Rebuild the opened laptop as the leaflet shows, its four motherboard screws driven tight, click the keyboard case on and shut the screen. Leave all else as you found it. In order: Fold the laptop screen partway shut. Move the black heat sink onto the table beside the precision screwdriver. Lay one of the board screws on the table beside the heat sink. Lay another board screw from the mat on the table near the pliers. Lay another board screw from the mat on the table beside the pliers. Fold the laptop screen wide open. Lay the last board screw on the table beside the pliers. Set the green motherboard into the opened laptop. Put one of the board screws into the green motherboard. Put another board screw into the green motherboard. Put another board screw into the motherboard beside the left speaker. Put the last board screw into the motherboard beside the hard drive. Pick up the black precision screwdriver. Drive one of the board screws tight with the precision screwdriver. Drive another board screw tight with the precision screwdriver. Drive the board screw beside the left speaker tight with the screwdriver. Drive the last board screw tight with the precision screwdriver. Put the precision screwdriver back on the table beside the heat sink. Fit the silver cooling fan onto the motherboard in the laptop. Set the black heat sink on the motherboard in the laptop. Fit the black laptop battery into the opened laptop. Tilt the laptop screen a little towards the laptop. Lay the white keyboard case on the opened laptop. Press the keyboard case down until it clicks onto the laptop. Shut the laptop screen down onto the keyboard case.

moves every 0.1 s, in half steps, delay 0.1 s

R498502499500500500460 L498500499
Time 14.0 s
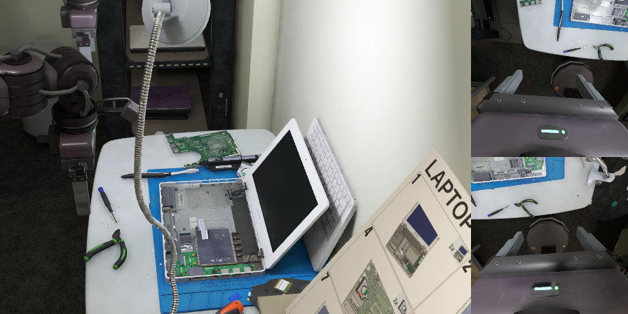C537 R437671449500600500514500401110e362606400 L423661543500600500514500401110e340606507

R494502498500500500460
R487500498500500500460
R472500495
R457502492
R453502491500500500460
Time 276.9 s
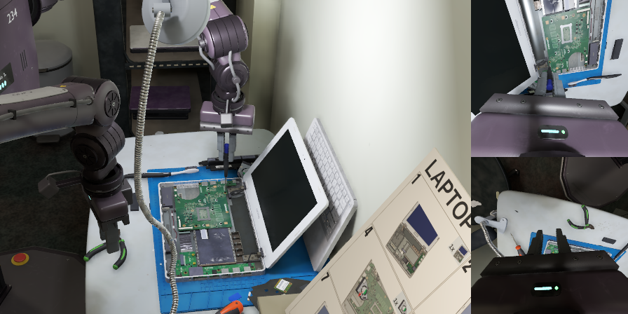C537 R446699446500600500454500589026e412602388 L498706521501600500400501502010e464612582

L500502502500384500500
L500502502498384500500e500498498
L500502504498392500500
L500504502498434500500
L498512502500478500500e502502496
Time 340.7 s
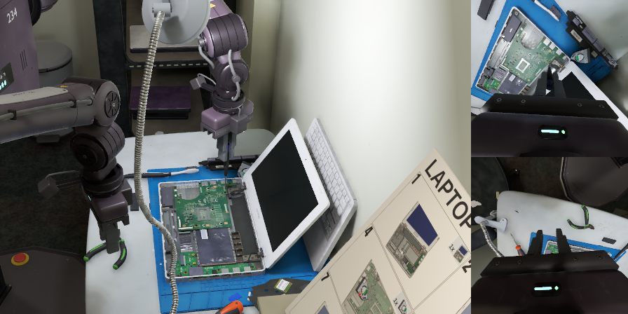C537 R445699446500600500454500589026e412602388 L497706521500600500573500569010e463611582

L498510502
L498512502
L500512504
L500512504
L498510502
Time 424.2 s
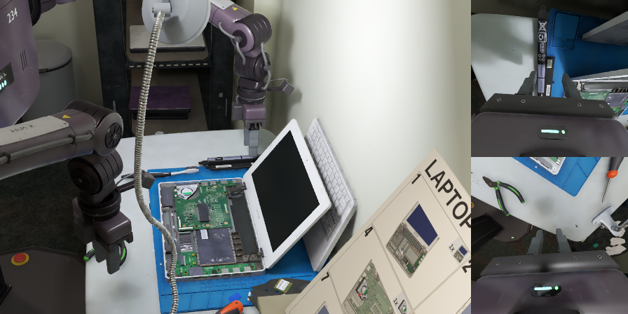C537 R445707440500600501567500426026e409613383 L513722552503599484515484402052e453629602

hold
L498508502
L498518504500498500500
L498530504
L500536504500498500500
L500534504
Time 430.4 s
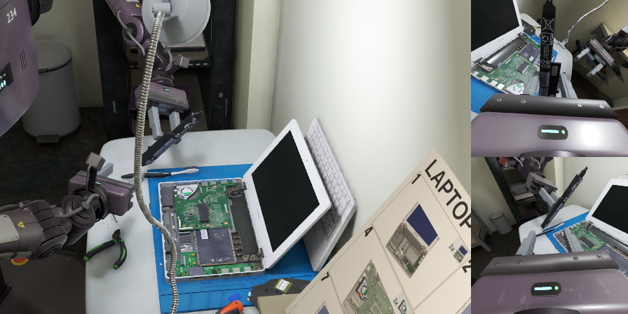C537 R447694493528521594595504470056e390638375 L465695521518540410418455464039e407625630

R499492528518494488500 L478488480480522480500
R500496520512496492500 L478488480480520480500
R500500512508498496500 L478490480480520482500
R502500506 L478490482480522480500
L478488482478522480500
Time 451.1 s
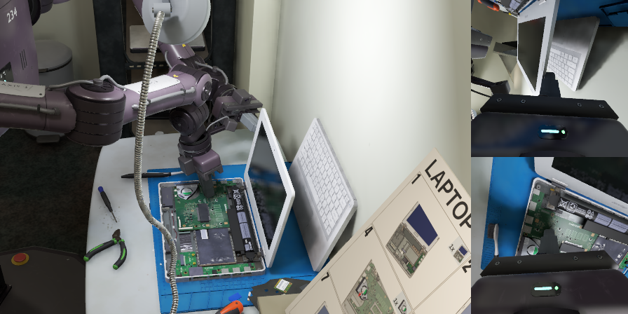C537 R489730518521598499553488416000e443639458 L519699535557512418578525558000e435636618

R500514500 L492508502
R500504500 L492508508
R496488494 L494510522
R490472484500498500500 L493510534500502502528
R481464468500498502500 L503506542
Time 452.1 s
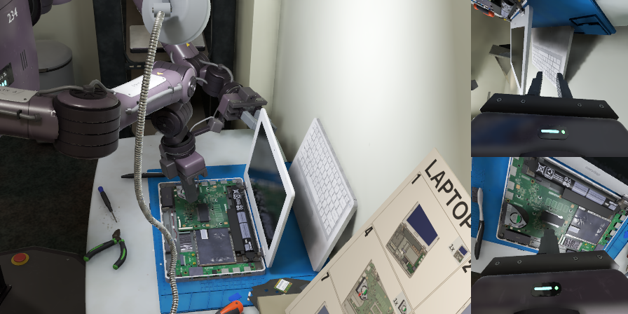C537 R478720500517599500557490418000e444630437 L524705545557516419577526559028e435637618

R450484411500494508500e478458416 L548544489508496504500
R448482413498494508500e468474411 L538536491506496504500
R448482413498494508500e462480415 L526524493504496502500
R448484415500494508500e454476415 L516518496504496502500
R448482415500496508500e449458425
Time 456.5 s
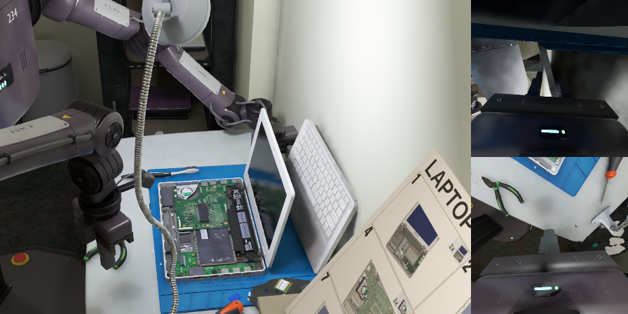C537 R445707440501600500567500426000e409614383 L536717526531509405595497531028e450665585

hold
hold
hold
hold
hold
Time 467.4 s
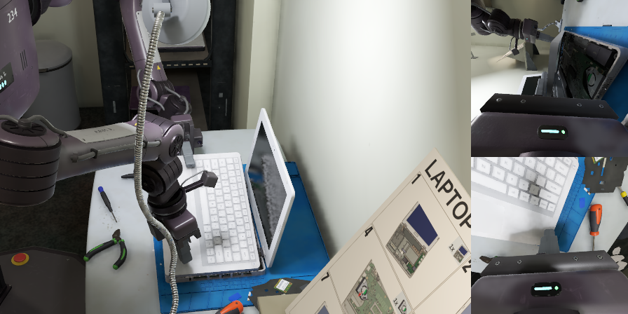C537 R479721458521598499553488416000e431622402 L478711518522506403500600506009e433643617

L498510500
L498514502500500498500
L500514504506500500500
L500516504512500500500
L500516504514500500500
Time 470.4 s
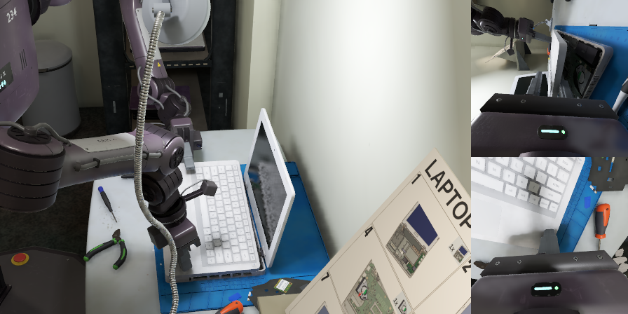C537 R479727458521598499553488416000e431625403 L478716519523516404498599516037e433641618

hold
hold
L500502500500500502516
hold
hold
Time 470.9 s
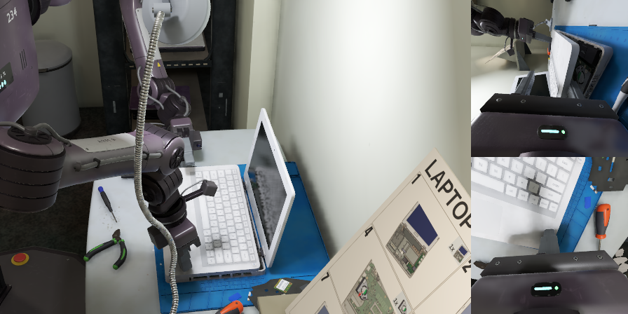C537 R479727458521598499553488416000e431625403 L478716518523516404498599516062e433641618

hold
L502502502500500500513
hold
hold
hold
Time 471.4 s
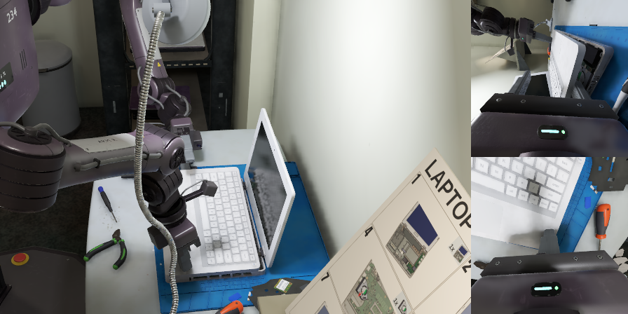C537 R479727458521598499553488416000e431625403 L478716518522516404498599516075e433641618

L500502502500500500510
hold
hold
hold
hold
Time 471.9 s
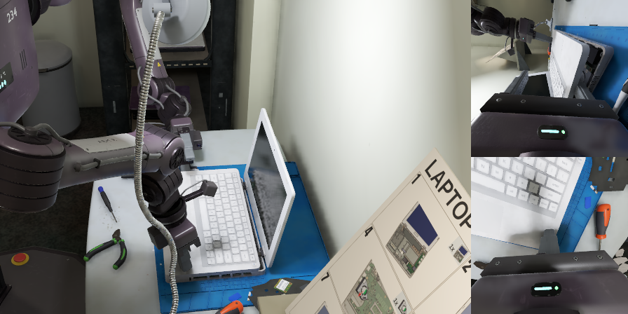C537 R479727458521598500553488416000e431625403 L478716519522515404498599515086e433641618

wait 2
L500504504
L500504508
L500502514
L498502520
L497502526
L497502530
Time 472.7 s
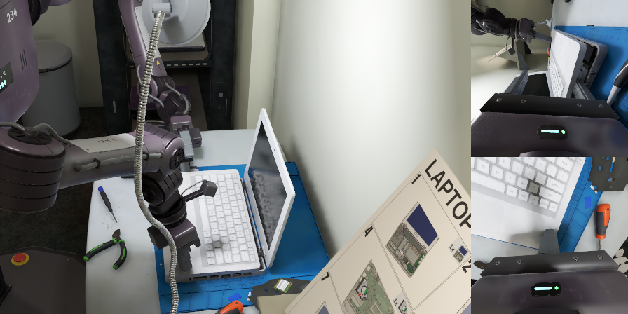C537 R479727458521598499553488416000e431625403 L477716522522515404498599515086e432641619

L497504530
L497504530
L497502530
L497500530
L497496528
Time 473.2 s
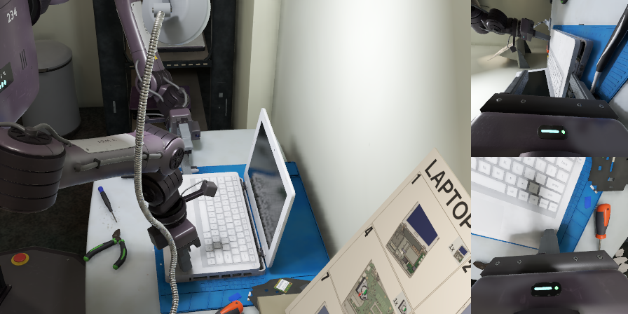C537 R479727459521598500553488416000e431625403 L476716530522516404498599516085e428639621

L497490528
L497478528
L497470528
L497466526
L498468522
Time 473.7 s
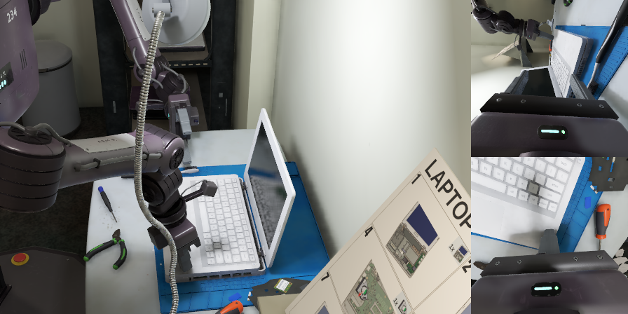C537 R479727458521598499553488416000e431625403 L475709538523516404498599516085e420632626

L500478514
L500488508
L500496506
hold
hold
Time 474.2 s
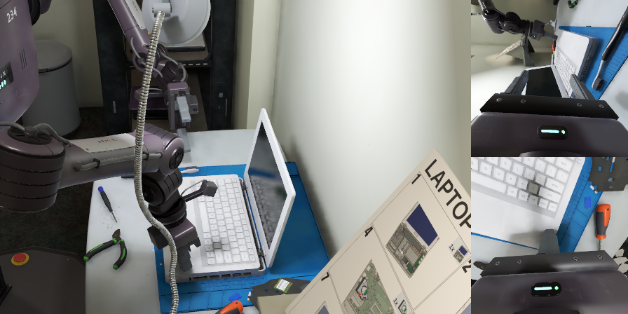C537 R479727458521598499553488416000e431625403 L475705540523516404498599516085e416630628

hold
hold
hold
L502504500
hold
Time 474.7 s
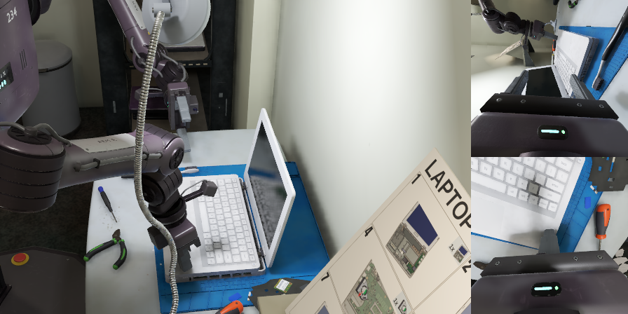C537 R479727458521598499553488416000e431625403 L475705540522516404498599516085e416630628

hold
L502504502
hold
R500506498 L502502502500500498460
R500502498 L502502502504502494460
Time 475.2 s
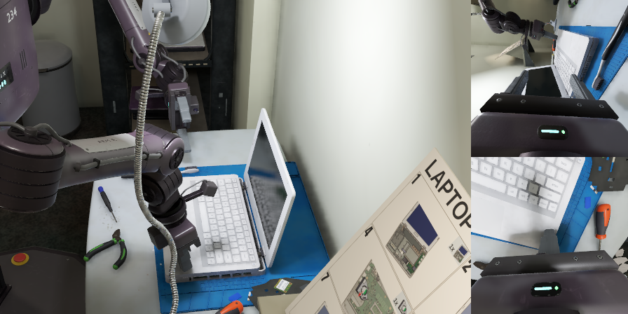C537 R479727458521598499553488416000e431625403 L475705540522516404499599516085e416630627

R500498502 L502500504508504488460
R500492514500504502500e510486512 L504498508514508480500
R501486532502508506500e517488526 L506496512521512470460
R501488554502512510500 L508494516527514463460
R501494574502514512500 L508494516531514459460
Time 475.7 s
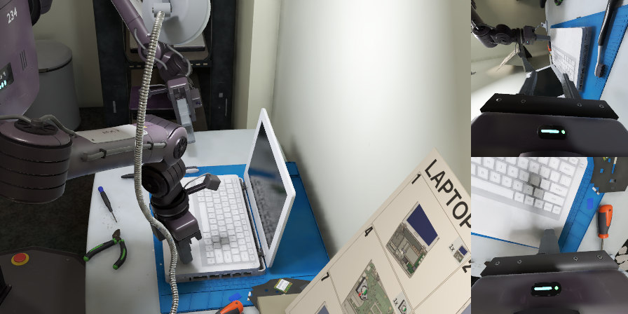C537 R479724463518598499550490414000e433624405 L476704542520525405519594529045e413628629

R502498590502518514500 L508492518533516457460
R502500596502520516500 L508492518533516457471
R500502588502518516500e528508583 L510492518531516457500
R500502576502516512500 L510492518531516457500
R501502554502512508500 L510492516533516457500
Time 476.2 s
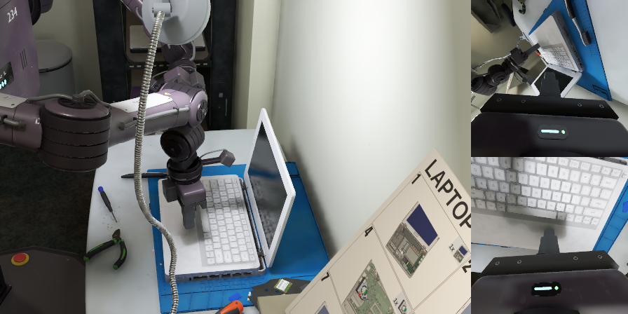C537 R479724489503600499534498406000e443628430 L479700547522547415562561549000e403623630

R499502532502508506500e507492532 L512492516533516459500
R502502516e504490516 L512490518533516459500
L514490518533516457500
L518484512533516461500
R500502500 L522476502537514467500
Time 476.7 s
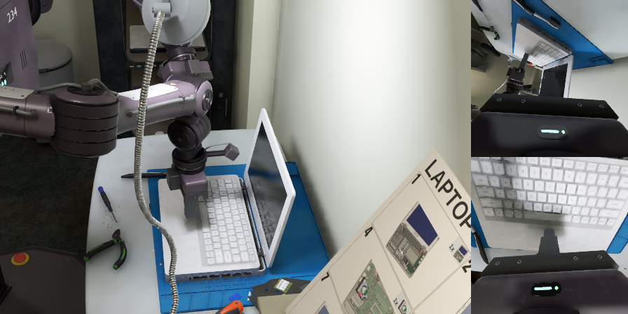C537 R479724493500600500531500405000e444628435 L482697551531562427584518551000e399621631

L530464491543510473500
L540452479546506481500
L549442471550504487500
L553438465552502491500
L557440461550500493500
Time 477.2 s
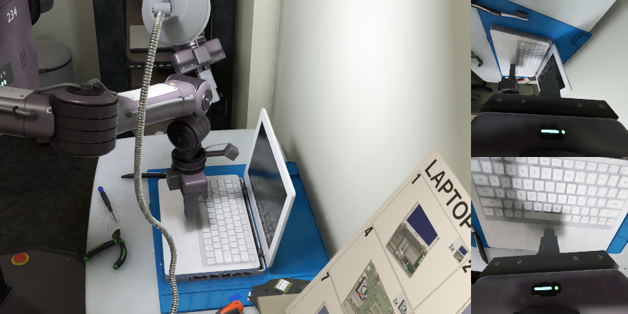C537 R479724493500600500531500405000e444628435 L492684546540581456588480543000e408623630

Re500498498 L559444455546498493500e662498419
L563460447540496495500e646468401
L567474441534496497500e624448392
L569488437526496499500e598436386
L569496435522494498500e576432383
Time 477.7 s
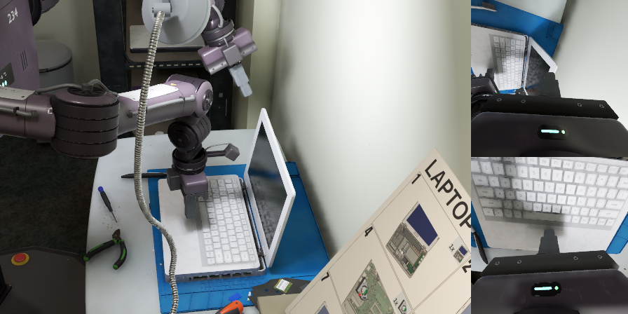C537 R479724493500600500531500405000e444628435 L512672530544589492586460532000e453616602

L565498439518494498500e554436391
L555500447514496498500e538444397
L541502465510496498500e519456424
L524500480506498498500e509468450
L510500492e502482476
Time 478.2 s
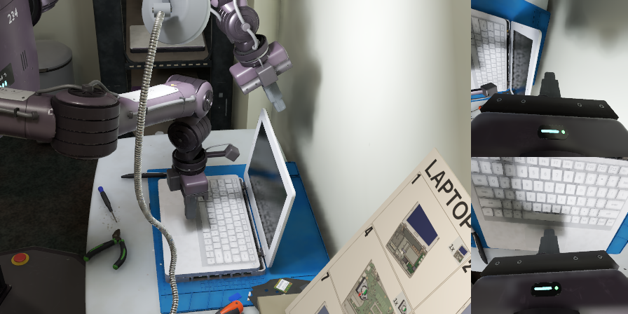C537 R479724493500600500531500405000e444628435 L526671518545589506585456530000e462604581

L502502500500500500500
hold
hold
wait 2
L496500502
hold
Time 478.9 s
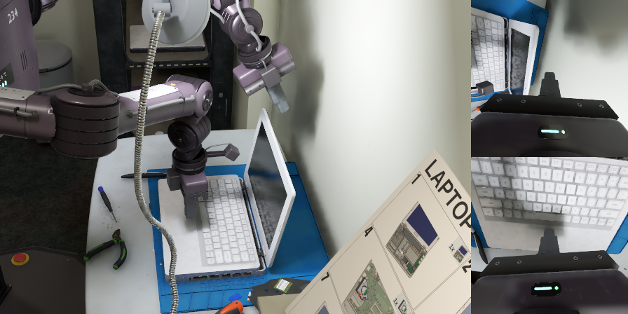C537 R479724493500600500531500405000e444628435 L527671518545589506585455529000e462602578

hold
hold
R498510502
R498518502
R500520502
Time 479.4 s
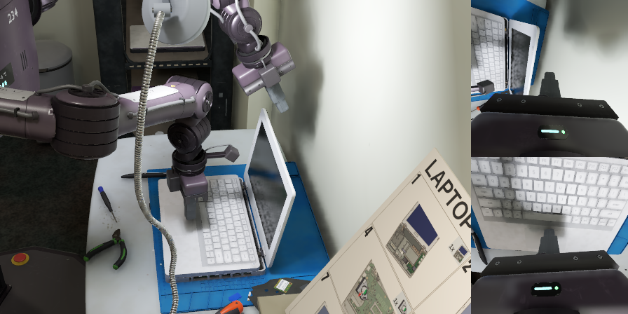C537 R479725493500600500531500405000e444628435 L526671517545589506585455529000e462601578

R500520504
R498520504
R498520502
R498526502
R498530502
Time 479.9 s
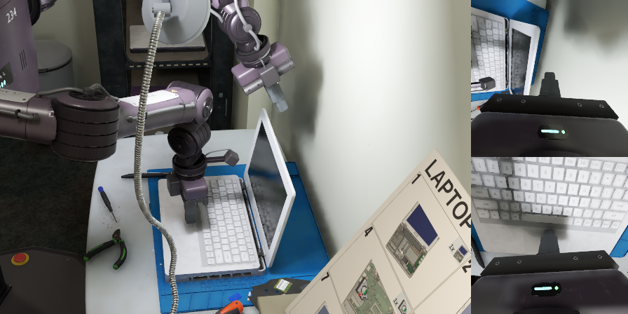C537 R479727493500600500531500405000e444630436 L526670517545589506584455529000e462601578

R498532502
hold
R498526502
R498520502
R498514502
R498510502
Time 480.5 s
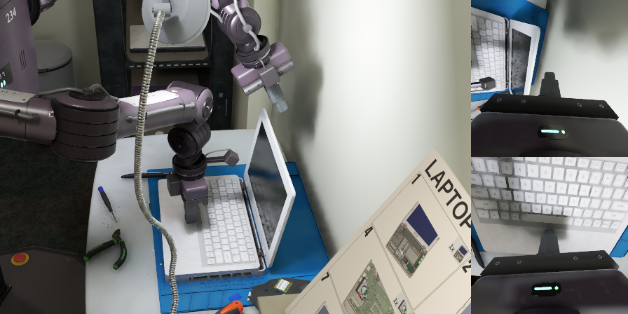C537 R479727493500600500531500405000e444631436 L526671517545589506584455529000e462602578

R498508502
hold
hold
hold
hold
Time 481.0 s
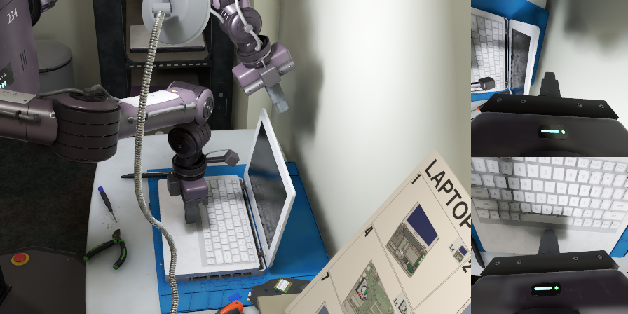C537 R479727493500600500531500405000e444631436 L526671518545589506585455529000e462602578

hold
hold
hold
hold
hold
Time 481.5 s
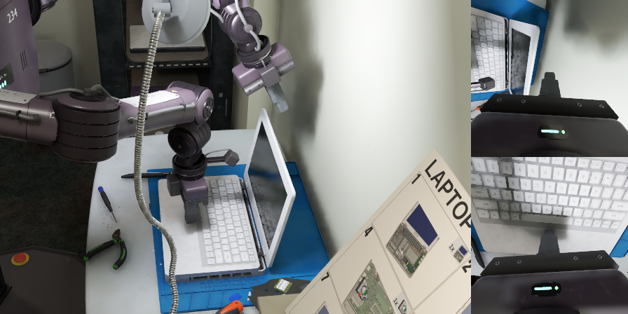C537 R479727493500600500531500405000e444631436 L526671517545589506585455529000e462602578

hold
R496508502
R494508502
R490508502
R488508502
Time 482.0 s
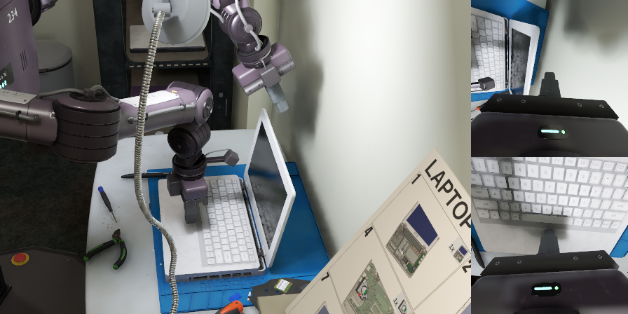C537 R479727493501600500531500405000e444631435 L526671518545589506585455529000e462602578

hold
hold
hold
hold
hold
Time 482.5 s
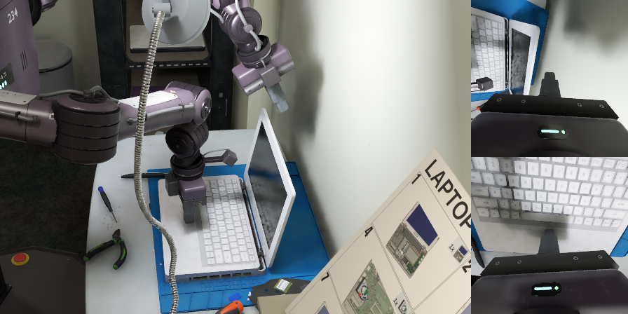C537 R478727493501600500531500405000e444631435 L526671518545589506585455529000e462601578

hold
hold
hold
R494504500 L498510502
R492500498 L498520502e500494494
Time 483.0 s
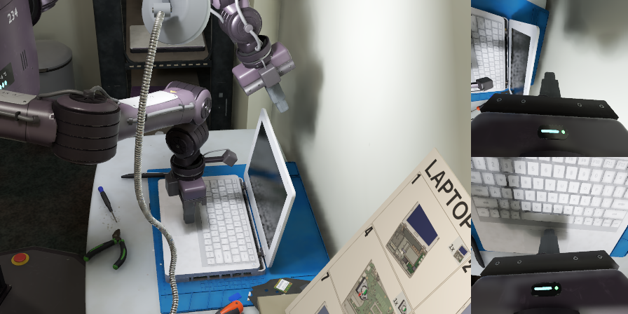C537 R478727493501600500531500405000e444631435 L526671518545589506585455529000e462602578

R492494490500496498500 L500530502e498488494
R494486478498494496500 L498534502e498488492
R493486458498490492500 L498538502e500494492
R489488442498484488500 L500536502e502500492
R485492426496482486500e476470420 L498526502
